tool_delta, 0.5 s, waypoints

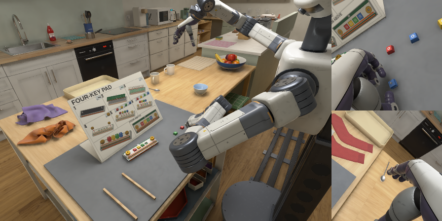R 94 232 1065, 0 100 0, -83 0 56, 96, tips 15 -12 123, 21 106 124, 4 106 125, -13 107 122, -28 104 102. L 136 606 750, 0 100 0, 90 1 -43, 16, tips 17 -25 107, 17 -68 108, 6 -43 74, -10 -40 66, -21 -39 60. Base. Camera 633, -1 53 85, 100 3 0

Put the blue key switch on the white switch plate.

R500500500 L503496520499500500499t500499500i500500500m500500499r500501500l500500500
